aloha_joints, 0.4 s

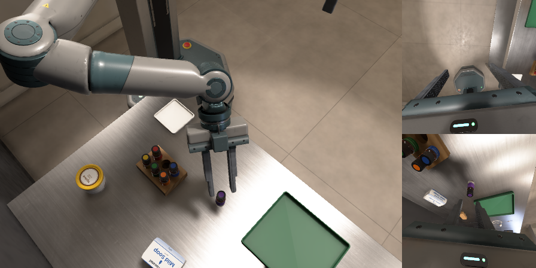R joints 111 75 -122 114 -126 76 -88, 593 -580 108, 40 -41 -82, 72 70 0, 40. L joints 114 3 -91 75 113 -96 72, 598 -79 324, 0 0 -100, 0 -100 0, 128. Torso joints 607. Camera 696 -818 841, -27 40 -88, 83 56 0
[1.989, 0.059, -1.596, 1.303, 1.973, -1.678, 1.263, 1.00, 1.943, 1.308, -2.132, 1.991, -2.198, 1.322, -1.534, 0.31, 0.607]

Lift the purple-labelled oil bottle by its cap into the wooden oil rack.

[1.989, 0.059, -1.596, 1.304, 1.973, -1.678, 1.264, 1.00, 1.883, 1.296, -2.145, 1.978, -2.244, 1.276, -1.492, 0.31, 0.607]
